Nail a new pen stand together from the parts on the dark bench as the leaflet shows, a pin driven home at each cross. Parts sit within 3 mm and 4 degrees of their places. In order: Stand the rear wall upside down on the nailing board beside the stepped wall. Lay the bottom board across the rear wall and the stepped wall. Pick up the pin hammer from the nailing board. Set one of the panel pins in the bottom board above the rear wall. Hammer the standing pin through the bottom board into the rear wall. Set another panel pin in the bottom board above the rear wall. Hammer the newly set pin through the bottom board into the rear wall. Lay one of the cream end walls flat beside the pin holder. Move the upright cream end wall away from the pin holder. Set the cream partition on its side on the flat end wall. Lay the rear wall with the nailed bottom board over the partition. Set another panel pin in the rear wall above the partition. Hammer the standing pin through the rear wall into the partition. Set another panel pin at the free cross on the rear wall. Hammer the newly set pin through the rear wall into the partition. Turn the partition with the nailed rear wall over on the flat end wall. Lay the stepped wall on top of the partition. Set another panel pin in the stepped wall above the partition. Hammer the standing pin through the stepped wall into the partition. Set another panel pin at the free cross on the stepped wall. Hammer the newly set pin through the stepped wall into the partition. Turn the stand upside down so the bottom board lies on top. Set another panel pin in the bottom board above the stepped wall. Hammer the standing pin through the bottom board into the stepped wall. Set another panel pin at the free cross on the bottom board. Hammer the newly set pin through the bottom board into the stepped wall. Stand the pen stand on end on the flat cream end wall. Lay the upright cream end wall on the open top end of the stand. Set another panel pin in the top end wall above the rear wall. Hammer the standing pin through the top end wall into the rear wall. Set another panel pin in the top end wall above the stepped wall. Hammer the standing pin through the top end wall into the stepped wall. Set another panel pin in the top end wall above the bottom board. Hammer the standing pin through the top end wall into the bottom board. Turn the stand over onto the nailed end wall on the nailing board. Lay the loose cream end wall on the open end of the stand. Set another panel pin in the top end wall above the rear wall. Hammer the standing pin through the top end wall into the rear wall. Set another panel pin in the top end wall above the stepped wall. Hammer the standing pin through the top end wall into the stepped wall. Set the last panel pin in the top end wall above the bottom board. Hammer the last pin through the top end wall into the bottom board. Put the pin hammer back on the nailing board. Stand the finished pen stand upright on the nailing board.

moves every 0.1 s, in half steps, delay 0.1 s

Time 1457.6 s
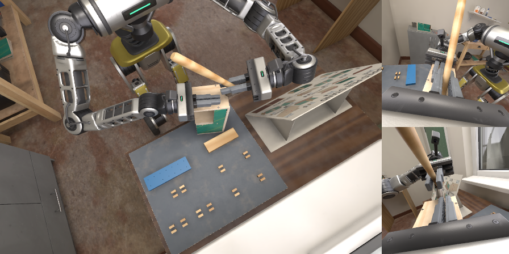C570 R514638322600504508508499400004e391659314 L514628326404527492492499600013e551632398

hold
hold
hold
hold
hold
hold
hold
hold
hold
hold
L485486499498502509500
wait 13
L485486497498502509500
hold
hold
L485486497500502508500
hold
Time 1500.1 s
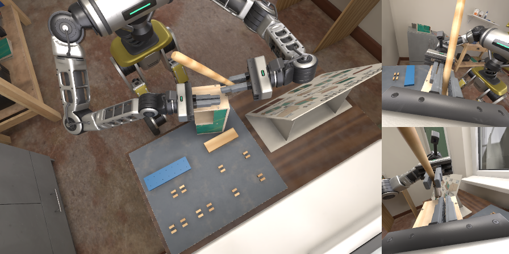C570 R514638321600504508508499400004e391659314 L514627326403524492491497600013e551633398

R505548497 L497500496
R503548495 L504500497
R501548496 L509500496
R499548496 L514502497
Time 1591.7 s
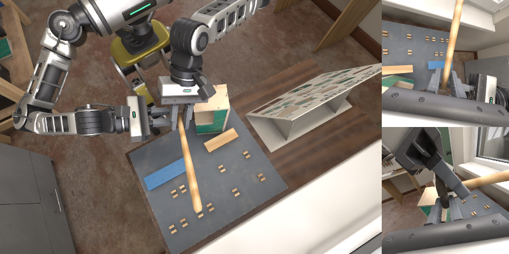C570 R484624303593531520521499402017e369636307 L485620292483582445407468481023e536593379

L495510505523506503500
L493516506525508503500
L493518504521506504500
L494520499513504502500
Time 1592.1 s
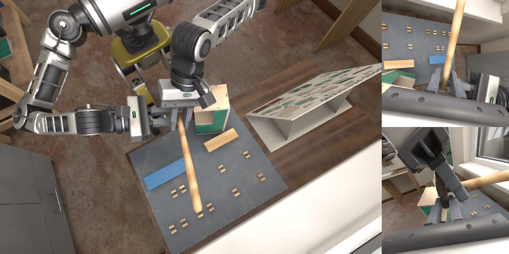C570 R484624303593531520521499402017e369636307 L484622293480588456407469480023e533593376

L495518497506502501500
L497512496502500500500
hold
hold
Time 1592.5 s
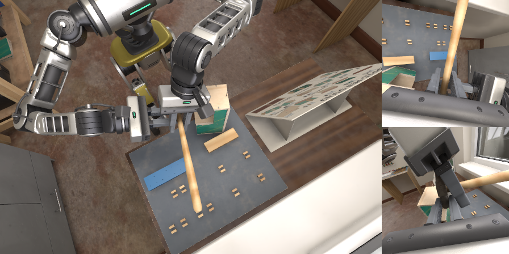C570 R484625303593532520521499402017e368636307 L484625293478590462407469480023e530595374

L500502500500500500477
hold
L500504500
hold
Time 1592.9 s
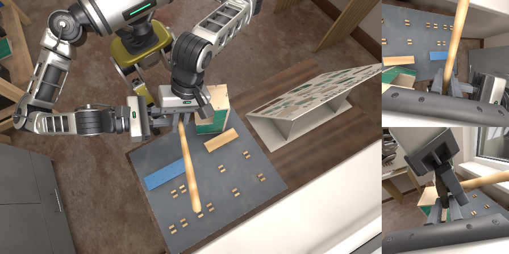C570 R484625303593532520521499402017e369636307 L484625293478590462407469480012e530595374

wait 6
R500496500500500498510
R500496500500500498505
hold
hold
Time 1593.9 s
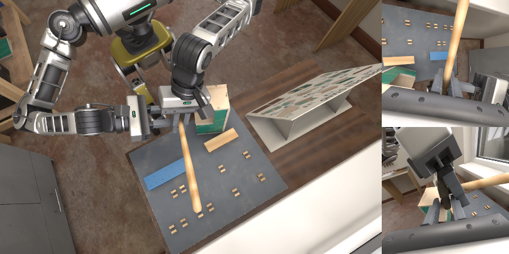C570 R484624303593531520521499402022e369636307 L484626293478590462407469480012e530595374

R498504500
R498504502
hold
hold
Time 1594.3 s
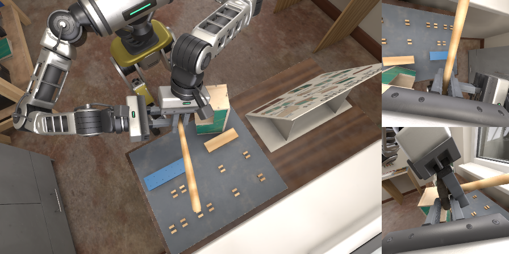C570 R484624303593531520521499402022e368636307 L484626293478590462407469480012e530595374

R488498500
R466490495
R460490506499502504500 L511494506499502496500
R470500535498508511500 L534490516500504492500
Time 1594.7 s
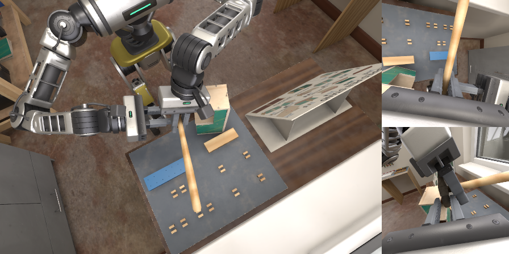C570 R481623302593531520521499402022e365635308 L484626293478590462407469480012e530595374

R497514564498512519500 L562482526502506487500
R521528583498516523500 L587476537503510483500
R546530578498516521540 L603470544504512481500
R568522562499512515540 L608470548504514479500
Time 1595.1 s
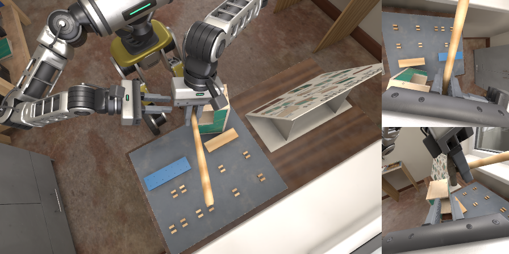C570 R479626314590542512513500401022e363630308 L495623298484592464404477484012e536593379

R581514539500506508540 L605470546504514479500
R586508519501502504540 L605472544504512479500
R578504511500502500530 L589474537504510481500
R560502506 L567480529503508485500
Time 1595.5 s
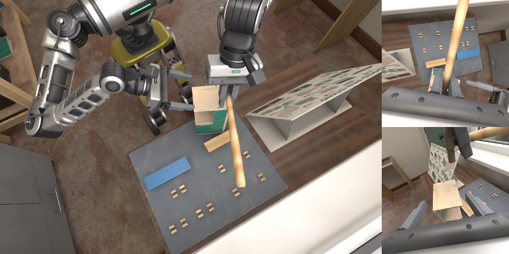C570 R495630324587549507508500400103e385634301 L518616308495594467400493494012e544589389

R537502503500500500500 L540488518
R516500501 L518494507501502496500
hold
L498498498500500500500
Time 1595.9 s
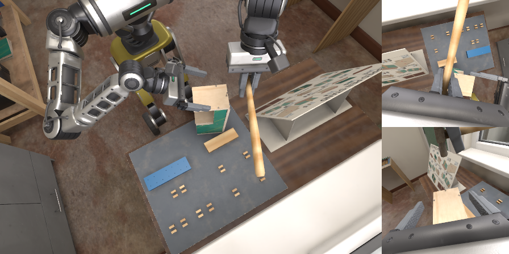C570 R504630325587549506508500400106e395635301 L528614312500595469400500498012e547588394

hold
R504508501
R515522501
R519534502
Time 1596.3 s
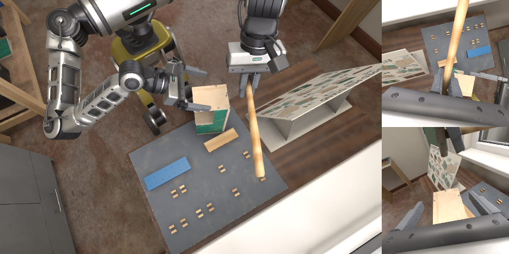C570 R505630325587549506507500400106e395635301 L528614312500595469400500498012e547588393

R517538503500502500500
R511538502
R506534501
R504524499
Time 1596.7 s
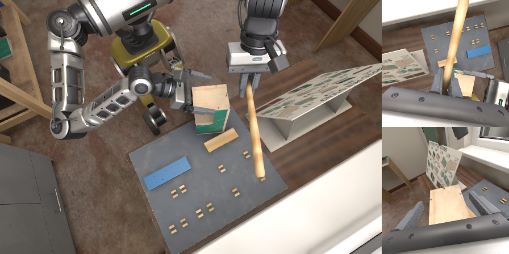C570 R508638325587549506507500400106e397639302 L528614312500595469400500498012e547588393

hold
hold
R500500500500500498484
hold
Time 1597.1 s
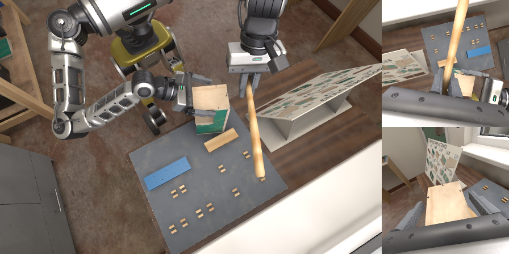C570 R509641325587549506507500400106e397641303 L528614312500595469400500498012e547588393

hold
hold
R500500500500500502486
hold
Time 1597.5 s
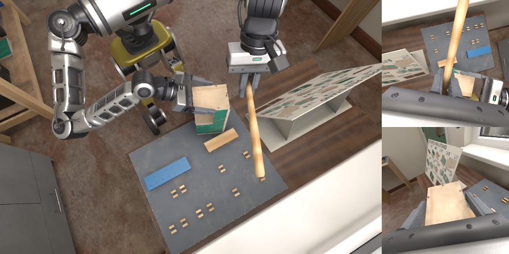C570 R509641325588548506507500400090e396641303 L528614312500595469400500498012e547588393

R500500500500500500500
hold
hold
hold
R500494500500496500500
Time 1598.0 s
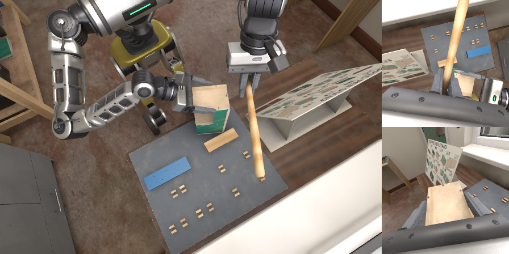C570 R509641325587548506507500400086e396641303 L528614312500595469400500498012e547588393

R502488502500490500500
R505490503500478500500
R509492506500466500500
R518496507500456500500
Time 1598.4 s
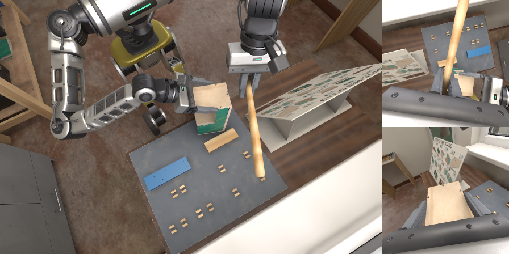C570 R510640325586549516518500402086e397640302 L528614312500595469400500498012e547588393

R524494509500452498500
R524494509499460496500
R520494508501472496500
R511496504502486498500 L498498502
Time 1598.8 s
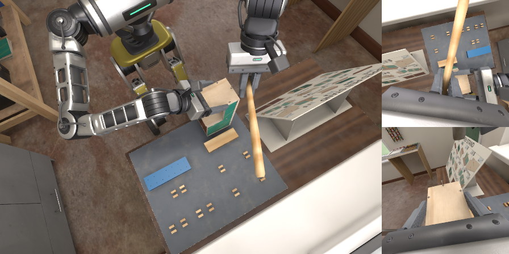C570 R514640327577549541547500412086e403638302 L528614312500595469400500498012e547588393

R502498502
R498500500
R498504500
R500506500500498500500
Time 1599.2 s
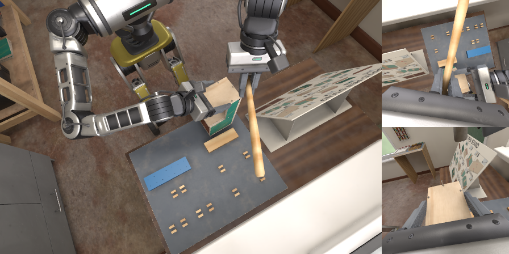C570 R515640327576548544551500414086e406638302 L528614312500595469400500498012e547588393

R500506500
hold
hold
hold
R500502502500500500518
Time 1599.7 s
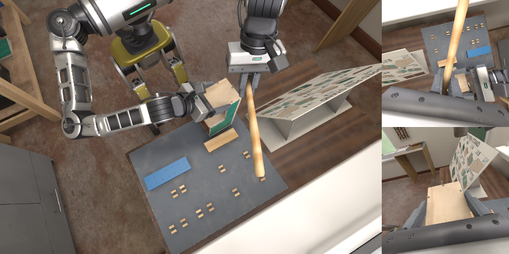C570 R515641327575548545551500414086e406639302 L528614312500595469400500498012e547588393

hold
hold
hold
hold
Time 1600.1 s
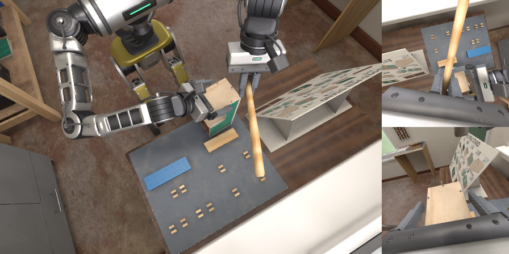C570 R515641327575548545551500414104e406639303 L528614312500595469400500498012e547588393

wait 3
R500498500
R500484498
R500468498
R500462500
R498468500
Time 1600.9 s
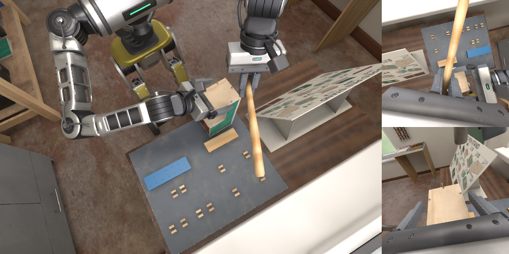C570 R515638327575548545551500414104e407637302 L528614312500595469400500498012e547588393

R500480500
hold
R500500500
R498500500500500500460 L500502502
